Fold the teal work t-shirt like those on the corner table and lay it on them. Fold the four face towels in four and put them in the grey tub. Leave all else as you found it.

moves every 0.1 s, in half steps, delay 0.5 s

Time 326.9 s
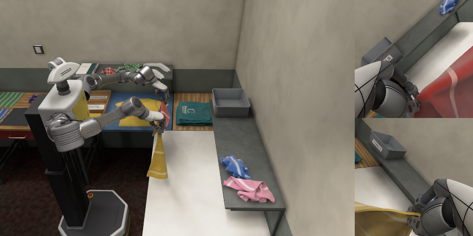C537 R474732525508600503594491534000t519554631i528565638m503549634r489549631e392671443 L473765645500600500402500521000t519448630i525433636m506435635r489442631e394751711

R498540500t502520489e504544502 L498540500t501481490e504544498
R496532498t502520489e502540502 L498532500t501481490e506540498
R496518498t502520489e500528504 L498516498t501481490e508526497
Rt502520489 L496504498t501481490
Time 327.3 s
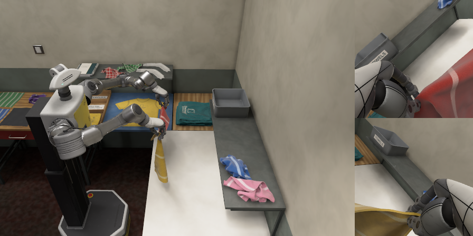C537 R474742525508600503594491534000t519554631i528565638m503549634r489549631e392680443 L472775645500600500402500521000t519448630i525433636m506435635r489442631e394761711

Rt502520489 Lt501481490
Rt502520489 Lt501481490
Rt502520489 Lt501481490
Rt502520489 Lt501481490
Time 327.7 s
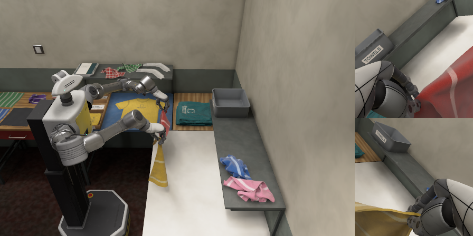C537 R474750525508600503594491534000t519554631i528565638m503549634r489549631e392689443 L473783645500600500402500521000t519448630i525433636m506435635r489442631e394770711

Rt502520489 Lt501481490
Rt502520489 Lt501481490
Rt502520489 Lt501481490
Rt502520489 Lt501481490
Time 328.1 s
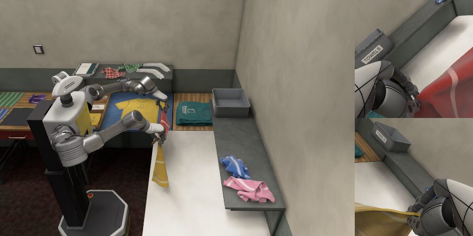C537 R474750525508600503594491534000t519554631i528565638m503549634r489549631e392691443 L472783645500600500402500521000t519448630i525433636m506435635r489442631e395771712

Rt502520489 Lt501481490
Rt502520489 Lt501481490
Rt502520489 Lt501481490
Rt502520489 Lt501481490
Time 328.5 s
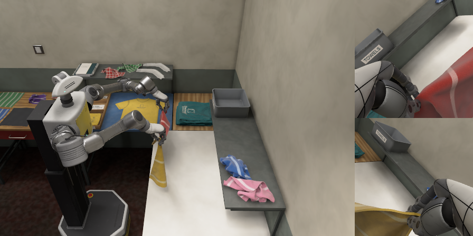C537 R474750525508600503594491534000t519554631i528565638m503549634r489549631e392691443 L472783645500600500402500521000t519448630i525433636m506435635r489442631e395771712

Rt502520489 Lt501481490
Rt502520489 Lt501481490
Rt502520489 Lt501481490
Rt502520489 Lt501481490
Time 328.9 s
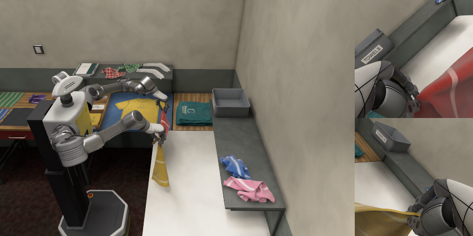C537 R474750525508600503594491534000t519554631i528565638m503549634r489549631e392691443 L472783645500600500402500521000t519448630i525433636m506435635r489442631e395771712

Rt502520489 Lt501481490
Rt502520489 Lt501481490
Rt502520489 Lt501481490
Rt502520489 Lt501481490
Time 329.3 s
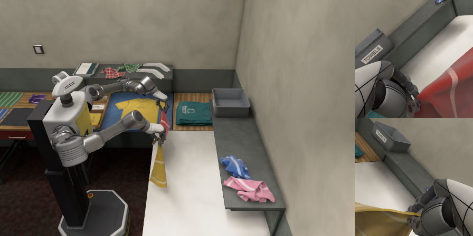C537 R474750525508600503594491534000t519554631i528565638m503549634r489549631e392691443 L472783645500600500402500521000t519448630i525433636m506435635r489442631e395771712

Rt502520489 Lt501481490
Rt502520489 Lt501481490
Rt502520489 Lt501481490
Rt502520489 Lt501481490
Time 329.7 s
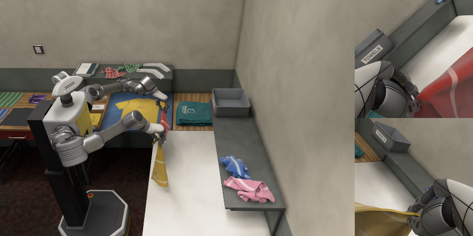C537 R474750525508600503594491534000t519554631i528565638m503549634r489549631e392691443 L472783645500600500402500521000t519448630i525433636m506435635r489442631e395771712

Rt502520489 Lt501481490
Rt502520489 Lt501481490
Rt502520489 Lt501481490
Rt502520489 Lt501481490
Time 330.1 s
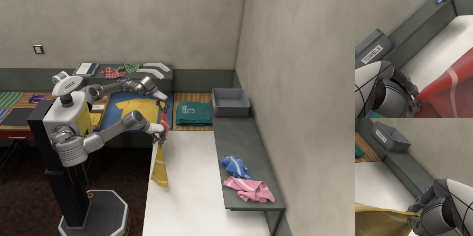C537 R474750525508600503594491534000t519554631i528565638m503549634r489549631e392691443 L472783645500600500402500521000t519448630i525433636m506435635r489442631e395771712

Rt502520489 Lt501481490
Rt502520489 Lt501481490
Rt502520489 Lt501481490
Rt502520489 Lt501481490
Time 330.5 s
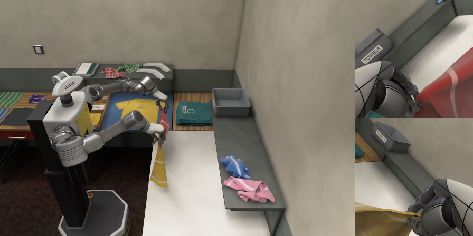C537 R474750525508600503594491534000t519554631i528565638m503549634r489549631e392691443 L472783645500600500402500521000t519448630i525433636m506435635r489442631e395771712

Rt502520489 Lt501481490
Rt502520489 Lt501481490
Rt502520489 Lt501481490
Rt502520489 Lt501481490
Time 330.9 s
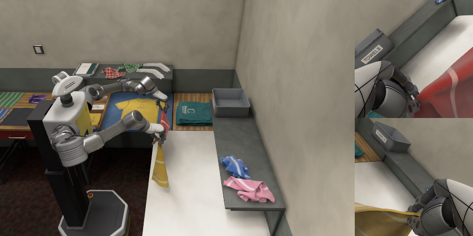C537 R474750525508600503594491534000t519554631i528565638m503549634r489549631e392691443 L472783645500600500402500521000t519448630i525433636m506435635r489442631e395771712

Rt502520489 Lt501481490
Rt502520489 Lt501481490
Rt502520489 Lt501481490
Rt502520489 Lt501481490
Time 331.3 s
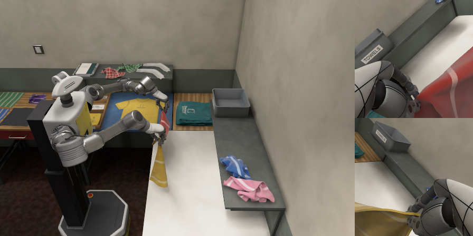C537 R474750525508600503594491534000t519554631i528565638m503549634r489549631e392691443 L472783645500600500402500521000t519448630i525433636m506435635r489442631e395771712

Rt502520489 Lt501481490
Rt502520489 Lt501481490
Rt502520489 Lt501481490
Rt502520489 Lt501481490
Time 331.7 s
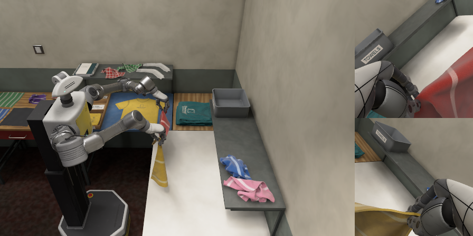C537 R474750525508600503594491534000t519554631i528565638m503549634r489549631e392691443 L472783645500600500402500521000t519448630i525433636m506435635r489442631e395771712

Rt502520489 Lt501481490
R496498500t502520489 L498504500t501481490
R495498508t502520489 L496528500t501481490
R495496516t502520489 L494552500t501481490
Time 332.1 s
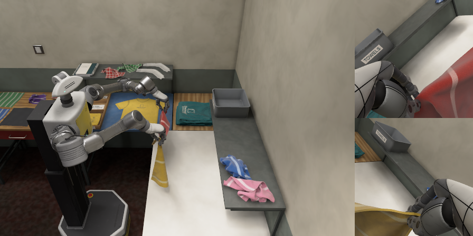C537 R474750525508600503594491534000t519554631i528565638m503549634r489549631e392691443 L472783645500600500402500521000t519448630i525433636m506435635r489442631e395771712

R493494521t502520489 L492564501t501481490
R493494521t502520489 L492566501t501481490
R493496521t502520489 L492566501t501481490
R493496521t502520489 L492564501t501481490
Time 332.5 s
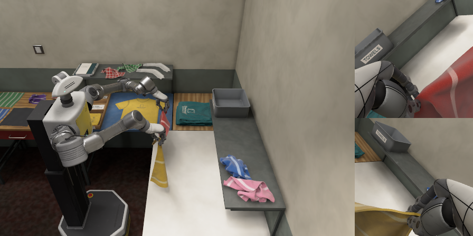C537 R474750525508600503594491534000t519554631i528565638m503549634r489549631e392691443 L472784645500600500402500521000t519448630i525433636m506435635r489442631e394771712

R493494519t502520489 L492564499t501481490
R493496517t502520489 L494558498t501481490
R495498510t502520489 L496534500t501481490
Rt502520489 Lt501481490
